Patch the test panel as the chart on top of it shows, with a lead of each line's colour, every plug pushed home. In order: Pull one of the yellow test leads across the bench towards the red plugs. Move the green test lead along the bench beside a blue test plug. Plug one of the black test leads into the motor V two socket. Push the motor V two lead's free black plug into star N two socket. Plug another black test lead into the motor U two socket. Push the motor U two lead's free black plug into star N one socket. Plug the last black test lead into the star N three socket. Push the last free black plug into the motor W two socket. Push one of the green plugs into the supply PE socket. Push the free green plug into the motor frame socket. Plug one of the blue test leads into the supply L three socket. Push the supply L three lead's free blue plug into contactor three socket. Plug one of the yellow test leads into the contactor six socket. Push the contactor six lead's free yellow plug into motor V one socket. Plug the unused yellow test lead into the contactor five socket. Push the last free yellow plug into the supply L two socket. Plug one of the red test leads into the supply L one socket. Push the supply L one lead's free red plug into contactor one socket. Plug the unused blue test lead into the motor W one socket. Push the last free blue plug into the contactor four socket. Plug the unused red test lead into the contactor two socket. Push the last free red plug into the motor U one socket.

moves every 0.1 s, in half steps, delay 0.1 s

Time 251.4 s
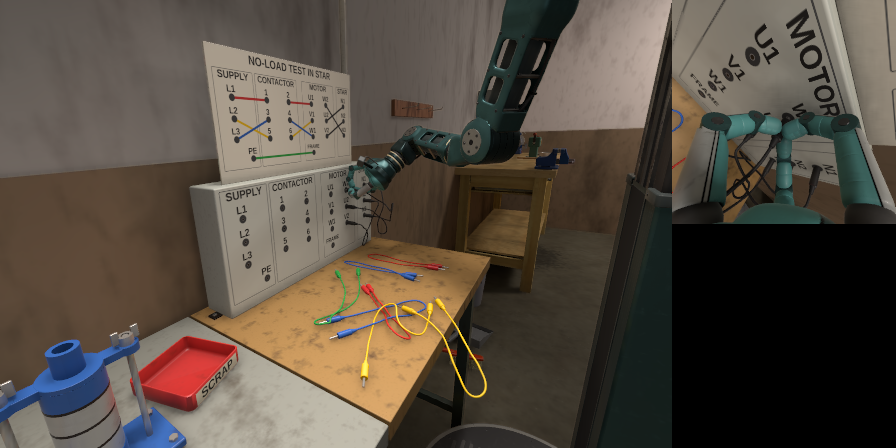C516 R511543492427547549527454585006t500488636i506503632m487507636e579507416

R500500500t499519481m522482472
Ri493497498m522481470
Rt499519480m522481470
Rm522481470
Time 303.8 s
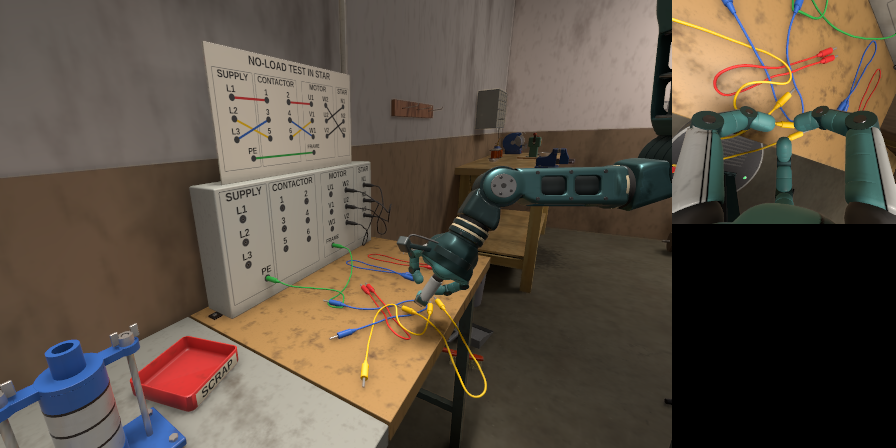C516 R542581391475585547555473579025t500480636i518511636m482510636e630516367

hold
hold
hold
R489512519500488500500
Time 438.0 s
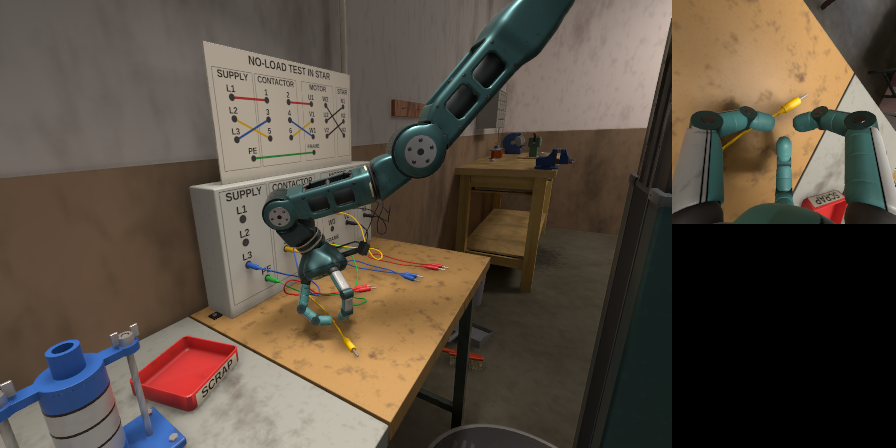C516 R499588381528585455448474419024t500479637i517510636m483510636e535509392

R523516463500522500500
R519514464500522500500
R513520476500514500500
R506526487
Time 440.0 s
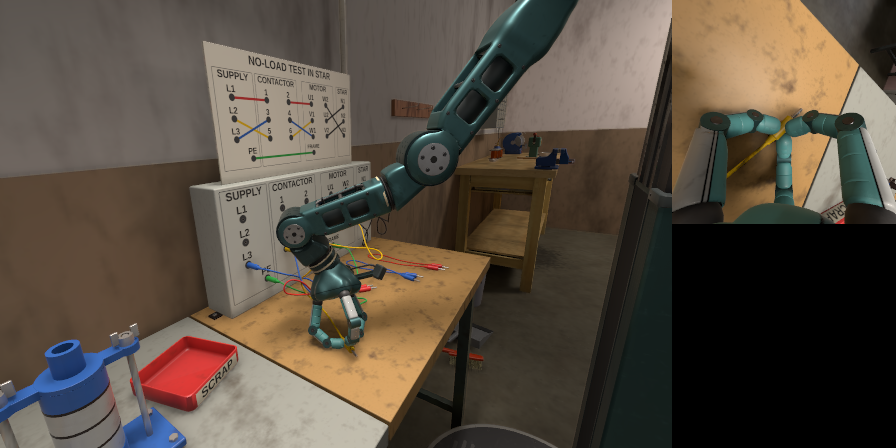C516 R503596373519585451436473428009t500486636i509505634m488507636e540513389

R498474502500502502500t500503498i501500502m504496497
R486476502503510510500t500503498m504496497
R475484505507520519500m505496496
R464488509512536528500m504496496
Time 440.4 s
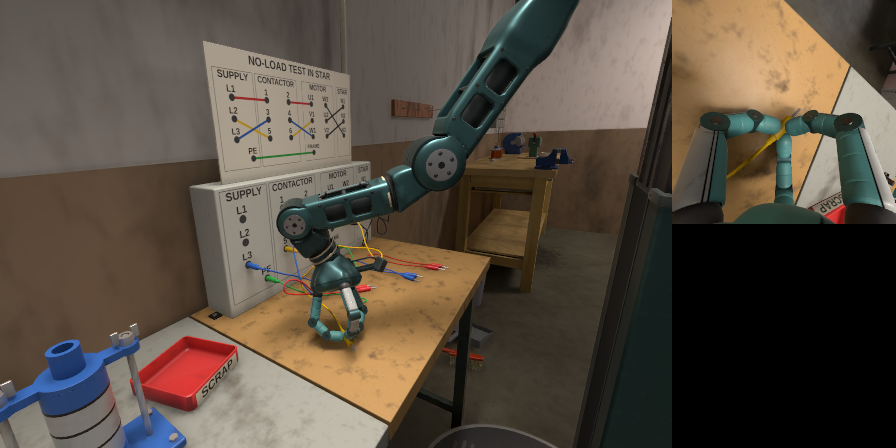C516 R501591373514587452434472430010t500486636i510506636m487507636e546517390

R458486514514552532500m504496496
R453480520513560536500m504496496
R450474523511562536500m504495496
R452468526508562533500m504495496
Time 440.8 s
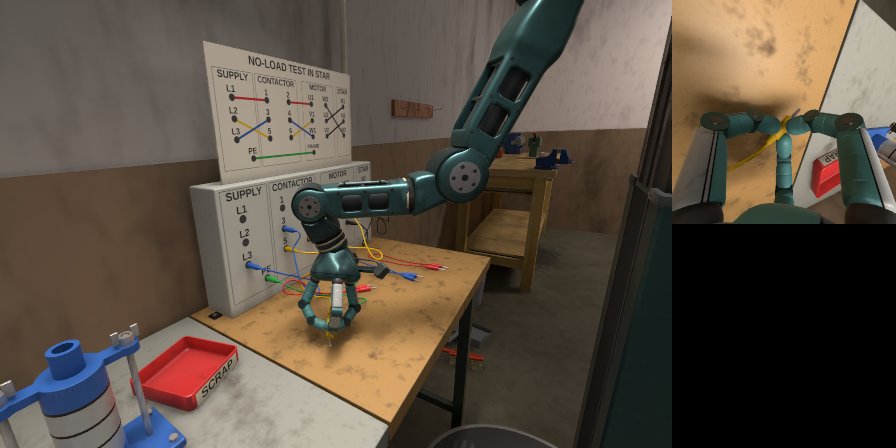C516 R491587377477590462421460454010t500486636i510506636m487507636e557522390

R454464528504564533500t500504497m504495496
R457458530500564530500m504495496
R461454533496566530500m504495496
R465450536492566527500m504495496
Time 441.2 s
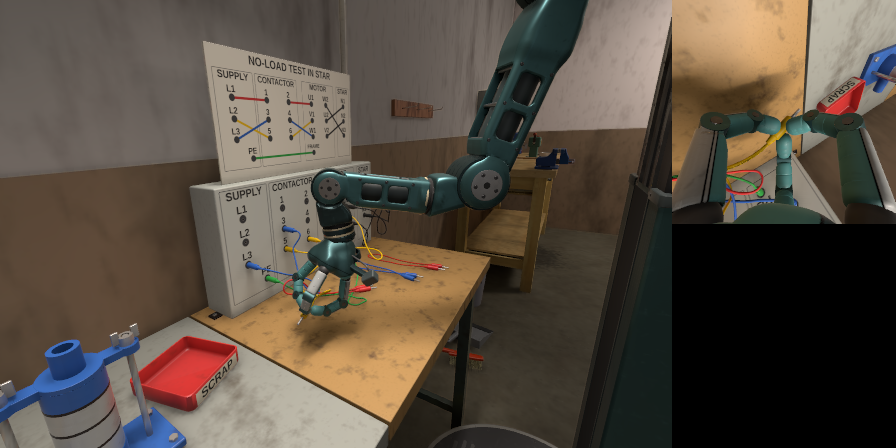C516 R482581382448583480418445485010t500486636i510506636m487507636e564524391

R471452536491566525500m504495496
R473452537487566522500i501500500m504495496
R475452537483566520500m504495496
R477454535477566519500m504495496
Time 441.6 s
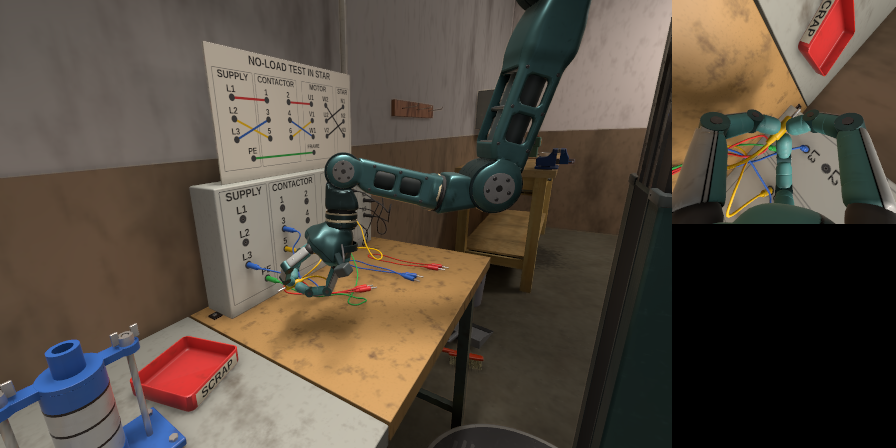C516 R475570390430571504432432525010t500486636i510506636m487507636e569526391

R479458533475566517500m504495496
R480464532472566514500m504495496
R478468529468564512500m504495496
R474474527464562511500m504495496
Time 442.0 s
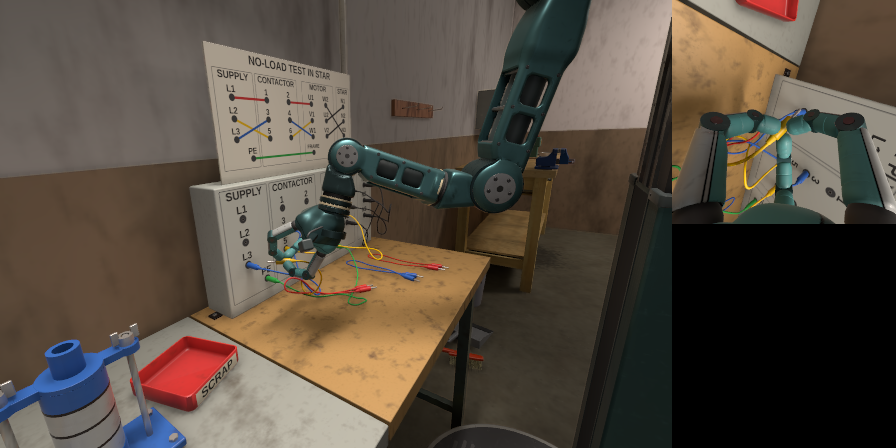C516 R470561398429566526461433563010t500486636i511506636m487507636e569526391

R470478524464562509500i500499500m505494495
R465484521461560505500t500505496i499499500m506494495
R459490521459556502500i498498499m506493494
R454498524467544502500i498498499m506493494
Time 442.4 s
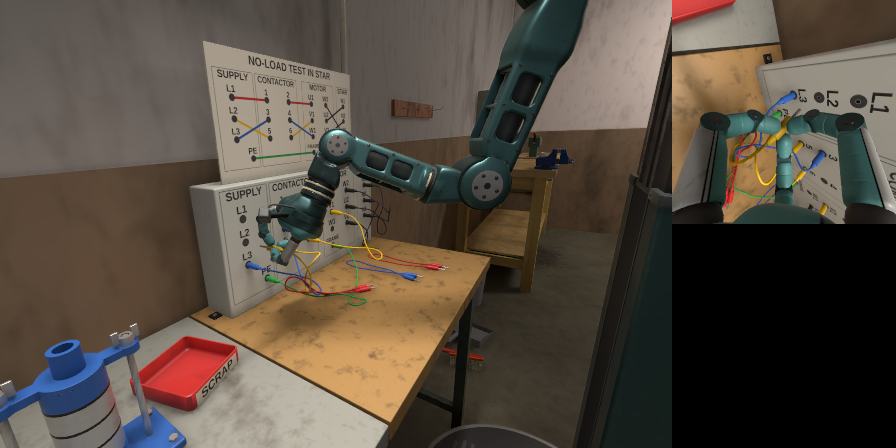C516 R465557403440570538499452587010t500486636i511506636m487507636e563524392

R458504525478528501500i499499499m506493494
R474504517490514501500t500503497i501500501m504495496
Rm504495496
Rt500504497m504495496
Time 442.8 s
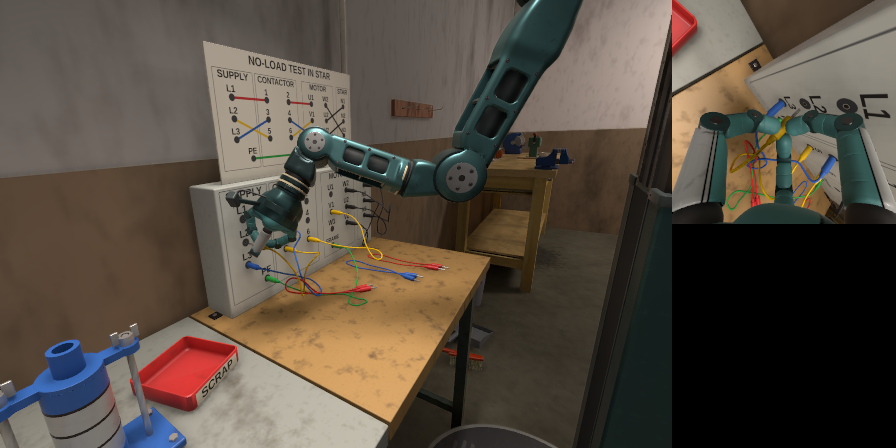C516 R457557408448577538520468592009t500486636i510506635m487507636e555521394

Rm504495496
Rm504495496
Rm504495496
Rm504495496
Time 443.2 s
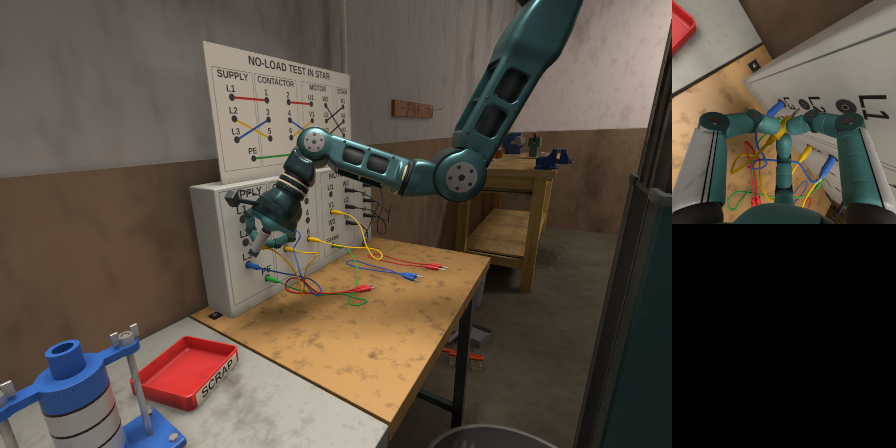C516 R457557407448576538520467592010t500486636i510506636m487507636e555521394

Rm504495496
R500498500m504495496
R498498502499502504500m504495496
R494498503499504508500m504495496
R494500503m504495496
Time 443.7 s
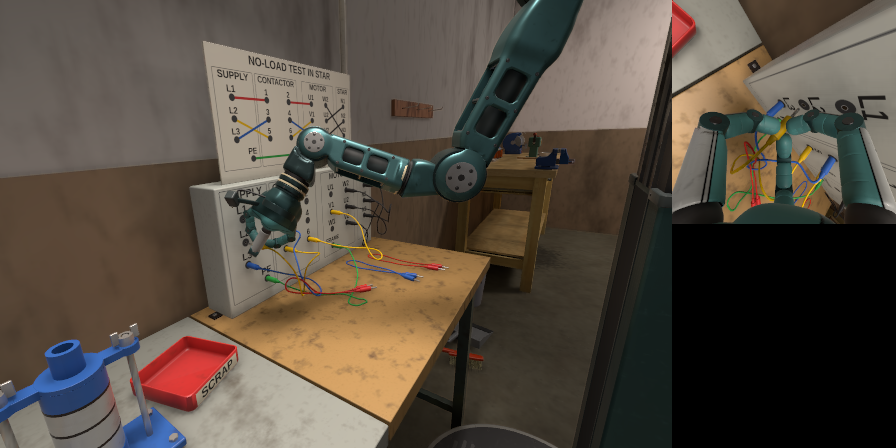C516 R456557408447575539521468592010t500486636i510506636m487507636e555521394

R494500503m504495496
R495498503m504495496
R495500503m504495496
R495500503m504495496
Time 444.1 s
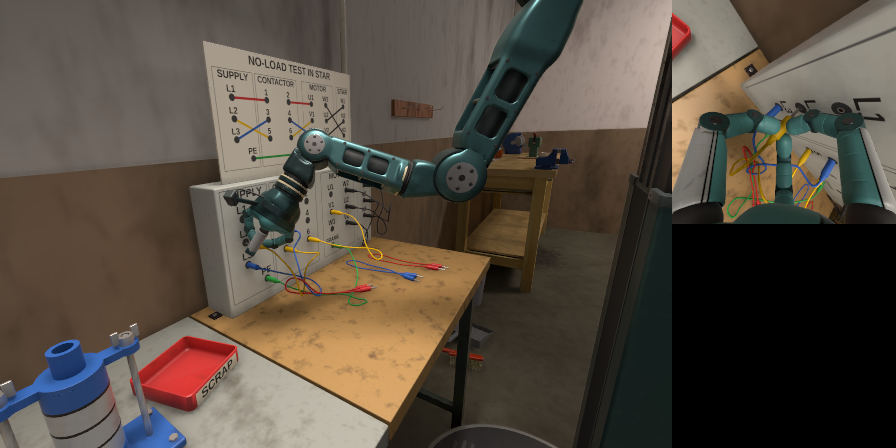C516 R455557408446575539523468592010t500486636i510506636m487507636e555521394

R495500503m504495496
Ri501499500m504495496
Ri501499500m504495496
Ri501499500m504495496
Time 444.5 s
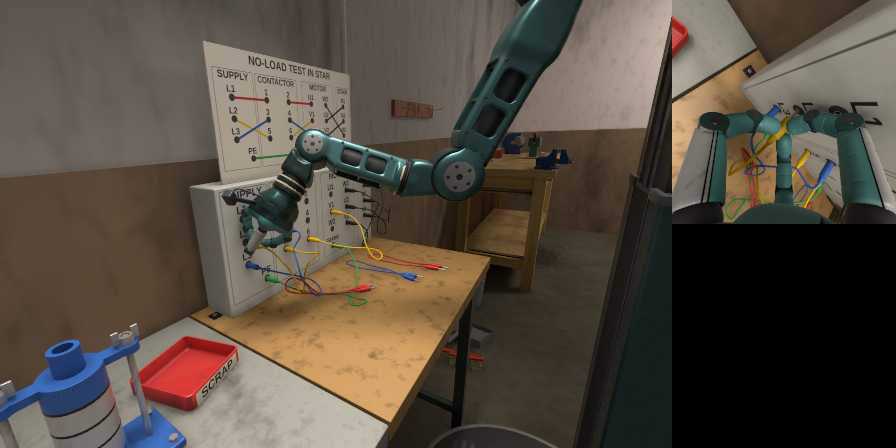C516 R455557409446575539523468592010t500486636i511506636m487507636e554521395

Rt500504498i497498497m505495496
Rt500502499i499499498m503497498
Rm503497498
Rm503497498
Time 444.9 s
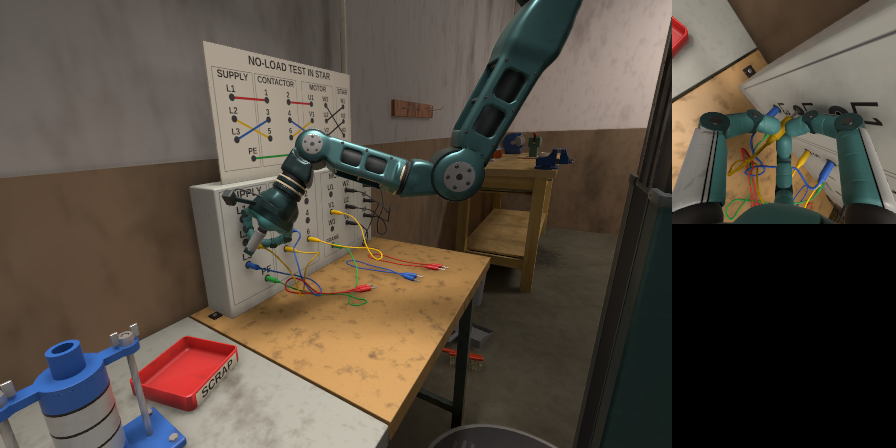C516 R455557409446575539523468592009t500486636i509505634m487507636e554521395

Rt500503498i499500500m504496497
R498500502t500505497i496498498m506495495
R498500502502498502500t500506496i494497496m508493494
R498498502509498511500m508493494
R500500500515498520500t500508495i495497497m510492492
R500498498521500527500t500509493m512491489
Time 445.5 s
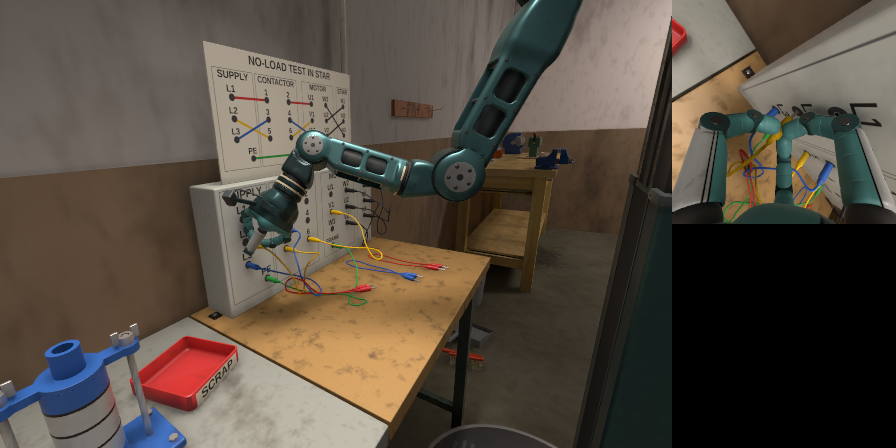C516 R454557409444572540523467592006t500486636i505503631m487507636e555521394

R502498498522500529500t500510492i497498498m513490488
R502498500520500529500i498499499m513490488
R502500500517500525500i498499500m513489488
R500498500507500509500m513489487
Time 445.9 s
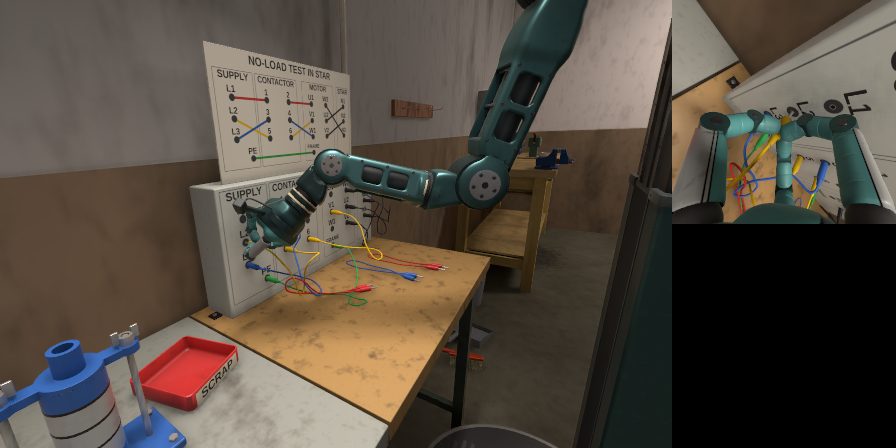C516 R454556409431554549530459586005t500486636i504502630m487507636e564525392

R498498500497500495500t500511492m513489487
R498498502493500493500t500512491m514488486
Rt500513490i496497498m516487485
Rt500512490i497498498m515487485
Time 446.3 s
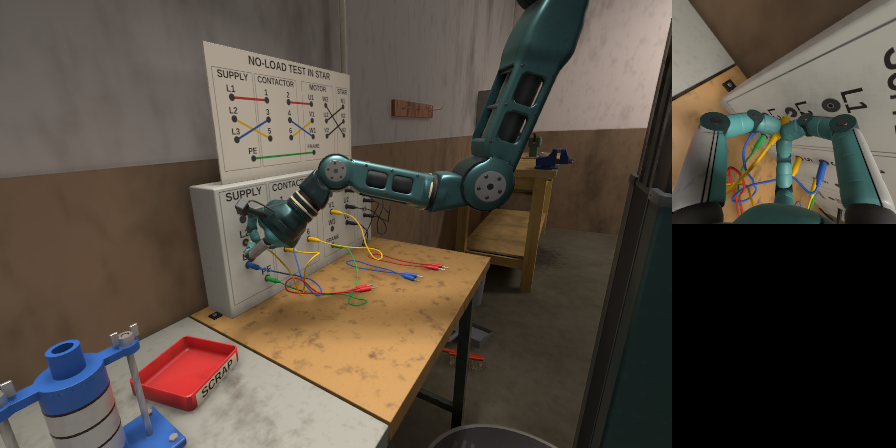C516 R454556409430552549531459586005t500486636i504502631m487507636e565525392

Rt500511491i499499500m513488487
Ri499499501m513488487
Ri499499501m513488486
Rt500512490i497498499m515487484
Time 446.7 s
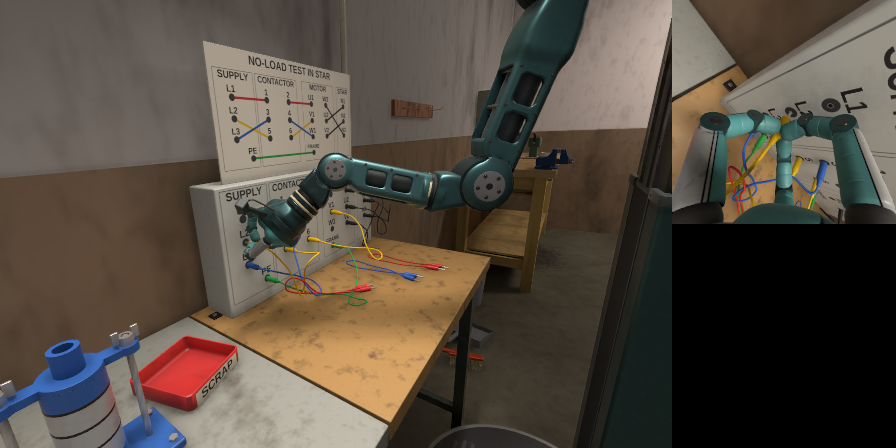C516 R454556409430552549531460586005t500486636i504502631m487507636e565525392

Rt500514489i496497498m516486483
Ri495497497m517486482
R500500502m517486482
Rm517486482
R497500504t499514488i496497498m517485482
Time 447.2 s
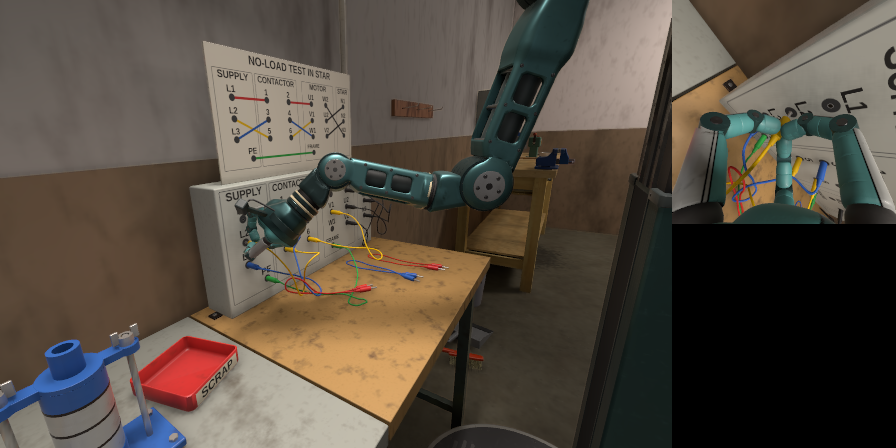C516 R454556409430552549531460586005t500486636i505503631m487507636e565525392

Rm517485482
R495500505t499515487i495497498m518485480
Rt499517485i493496496m520484477
R495500505t499518484i491494494m522483475
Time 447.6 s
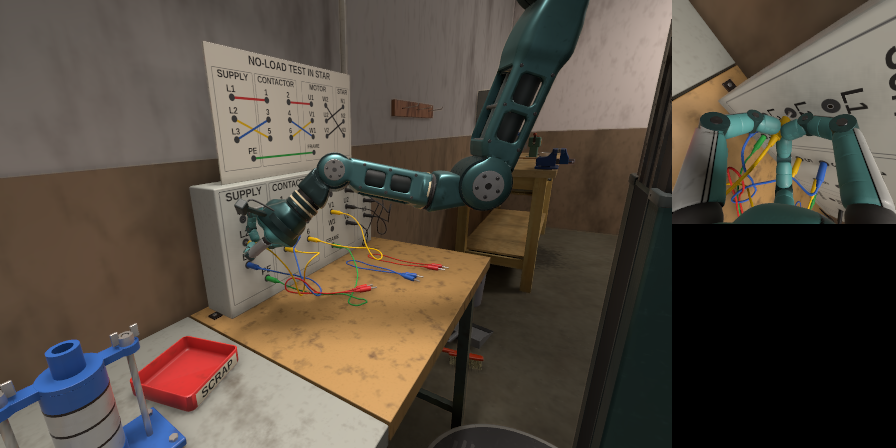C516 R454556410430552549531459586005t500486636i504503631m487507636e565525392

R495500505i492495495m521483475
R493500505t499516486i497498499m518484480
Rt499518484i496497499m520484477
R496498501t499519482i494496498m521483475
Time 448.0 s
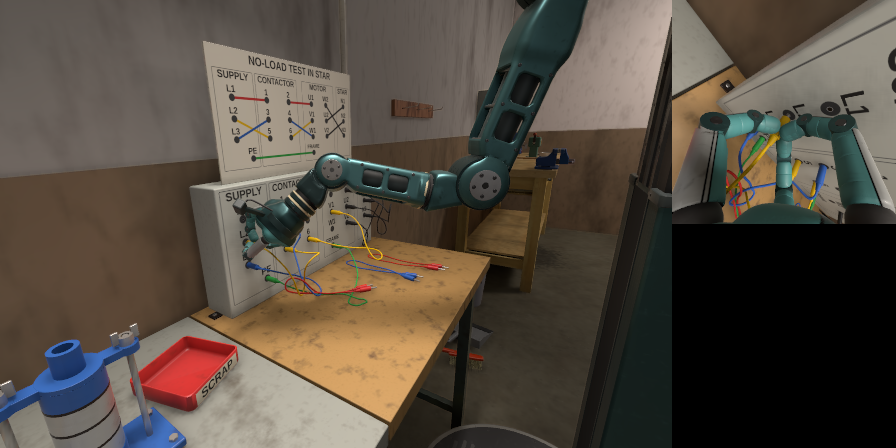C516 R453556411431552549531460586005t500486637i504502630m488507636e564524392

Rt499520481i493495497m522482473
Rt499520480m522482473
Rt499520480i494496498m522482473
Rt499520480i494496498m522482473
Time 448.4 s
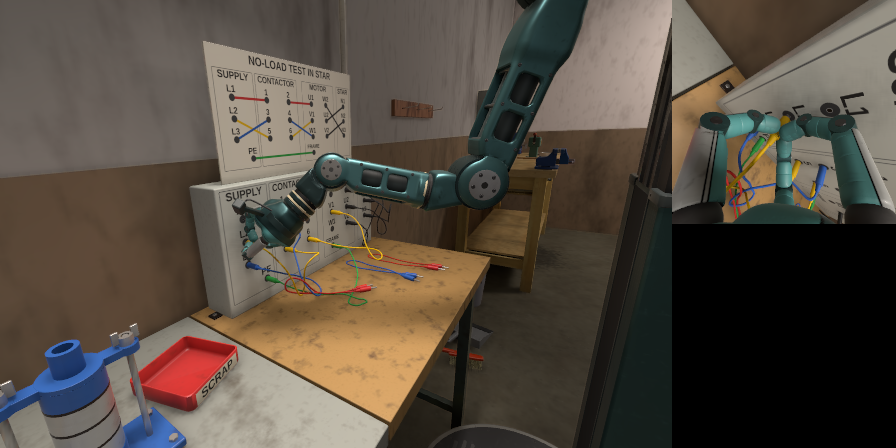C516 R452556411431552549531460586004t500486637i503502630m488507636e563524392

Rt499520480i494496498m522482472
Rt499520480i495496499m522482472
Rt499516486i496497499m518485480
Rt500506496i498499500m507494495
R500498500t500499500i501500500m500500501
Rt500498500m499501500
R500500500t500498500i502501500m498501500
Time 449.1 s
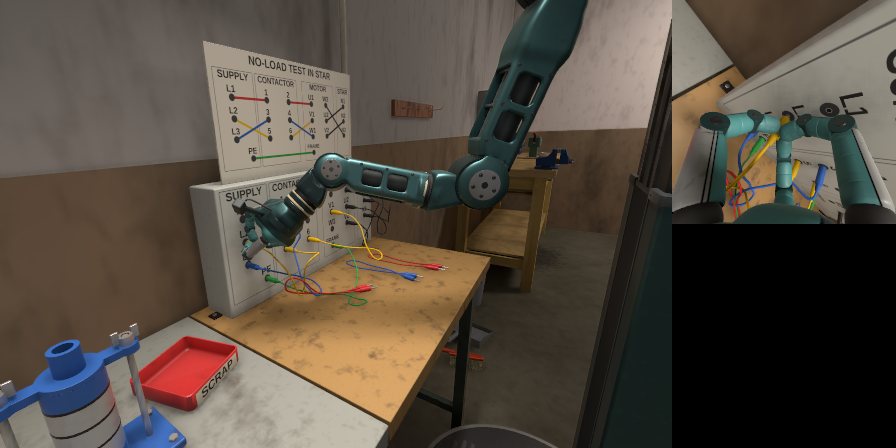C516 R452556411430552549531459586005t500486637i503502631m488507637e564524392

R500502500500500498500t500497499i503502500m497501499
Rt500496500i507504502m496502500
Rt500497500i508505504
Rt500499500i508505504m499500500
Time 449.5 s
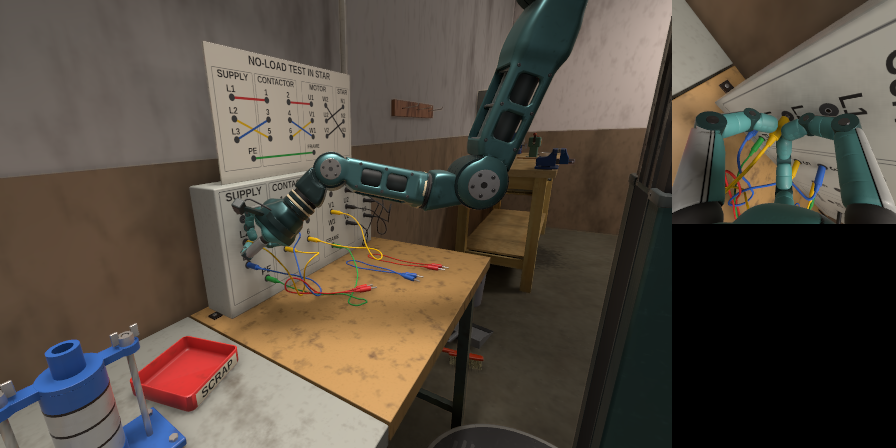C516 R452556411431553549530459586014t500482637i508505631m484509636e563524392

Ri506503504
hold
R502500498502500502500t500501500
R505502497505500507500i501501501
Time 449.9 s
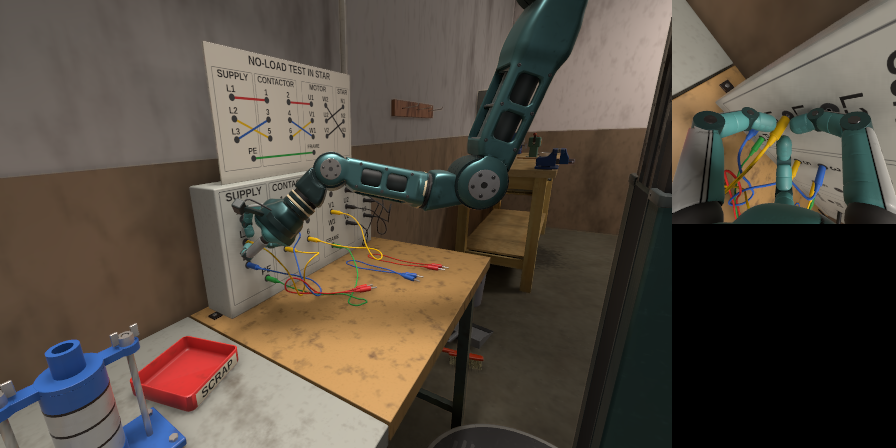C516 R452556411431553549530459586019t500481637i514508636m484509636e563524392

R514506490512500514500
R520510485518500519500t500503499i498499500m502499500
R520508485516500518500t500505500i496498500m504498500
R516506488512500516500t500505500m504498500
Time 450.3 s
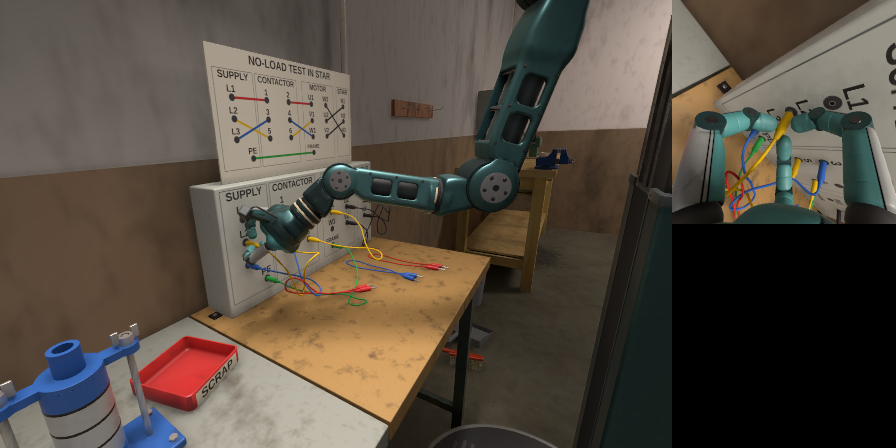C516 R455557409427543553534455583018t500482637i515509636m484509636e569526391

R509504493507498509500t500504500i496498500m504498500
Rt500504500i496498500m504498500
Rt500504500i496498500m504498500
R498500502t500505500i496498500m504498500
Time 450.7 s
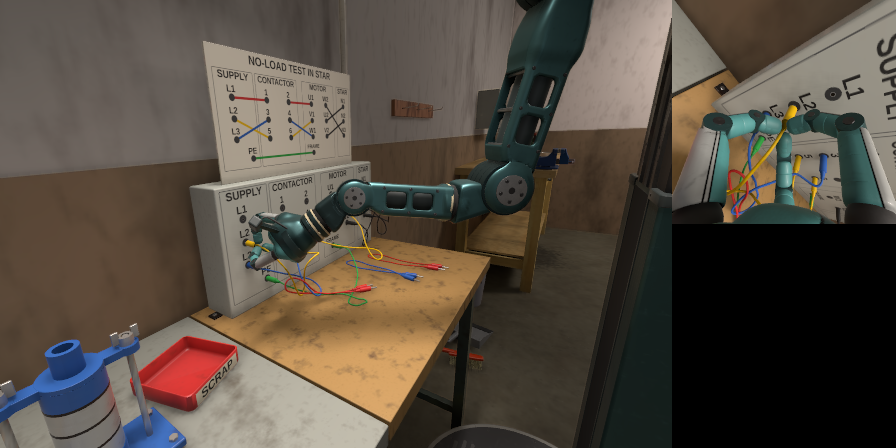C516 R457557407424535555537453581006t500489637i510506636m490506636e573527390

R495500503t500505500i496498500m504497500
R491498507t500505500i496497500m505497500
R486498510t500499500i495497500
R482498514t500499499i495497499m501500499
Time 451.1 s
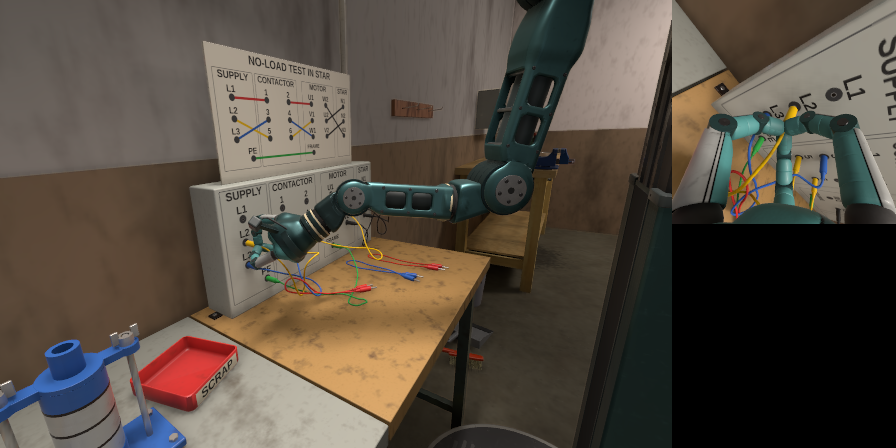C516 R456557407424535554536453581000t500492637i507504637m492504637e572526390

R480498515t500505497i495497496m506497496
R477498517t500513491i488493488m515492487
R475498519t500518486i481489480m522487478
R477500517t500518485i478488477m523487476
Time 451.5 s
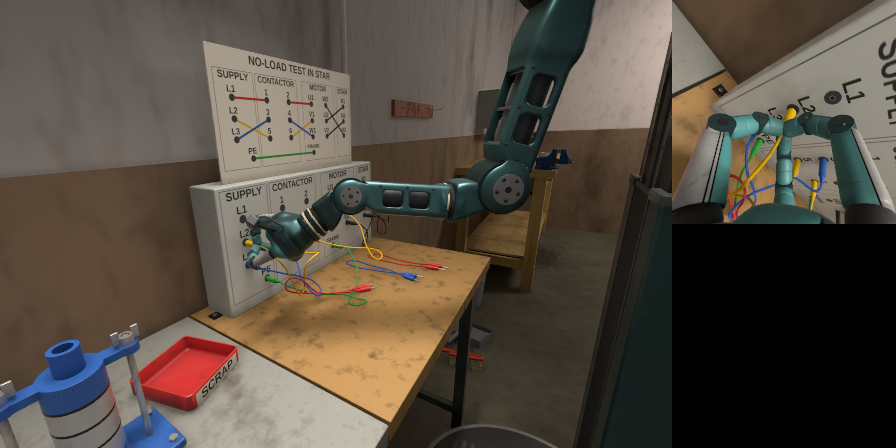C516 R455557408424535554536453581000t500493636i505503636m493504636e571526391

Rt500517487m522487479
hold
hold
R494502503
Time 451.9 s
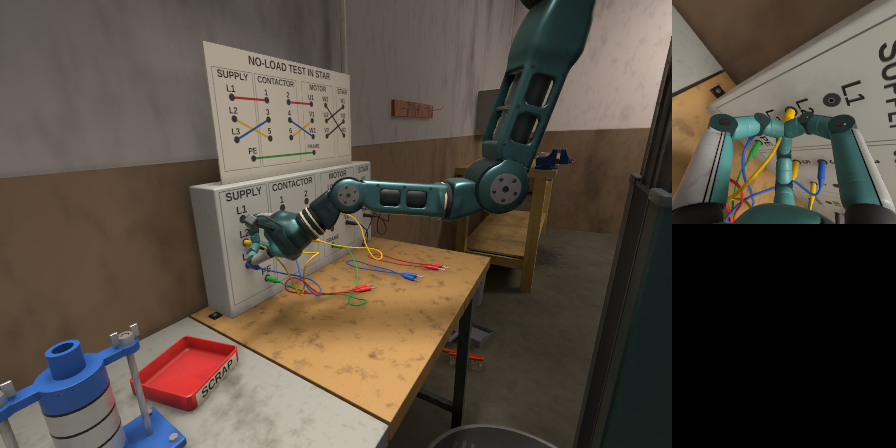C516 R454557409424535554536453581000t500494634i505503634m494503634e570526391

R507502495i479488479
R509502493t500510491i486492486m515492486
R511502493t500496498i500500496m500500496
R511500491t500487501i511506501m489506501
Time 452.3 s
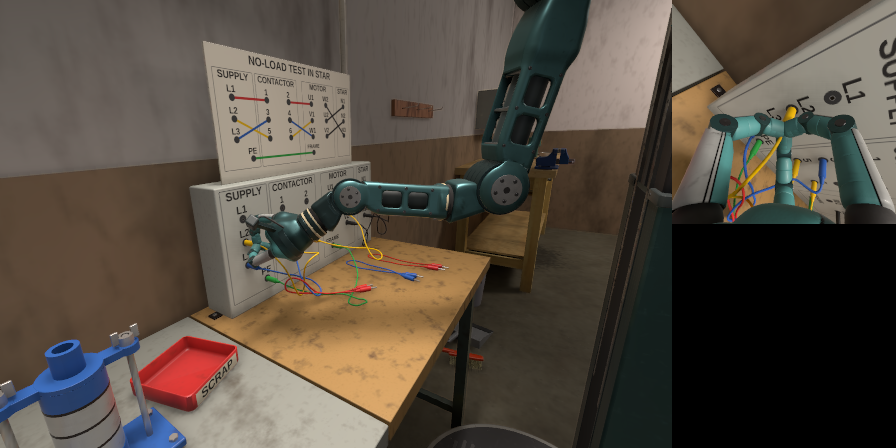C516 R455557409424535555537453581000t500493635i505503635m494503635e572526391

R512500489t500486501i513508502m487507502
R512500489t500488502i513508503m488507502
R509498493t500496501i506503501m495503501
R513490492
